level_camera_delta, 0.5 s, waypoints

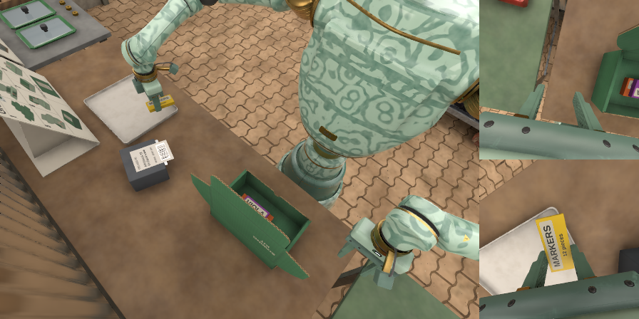R -243 697 635, 1 100 0, 51 0 -86, 39. L 306 620 111, -11 99 -13, -73 1 68, 50. Base. Camera 773, 6 85 52, 100 -7 0

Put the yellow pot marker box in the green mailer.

R574445417500541501498 L501500500
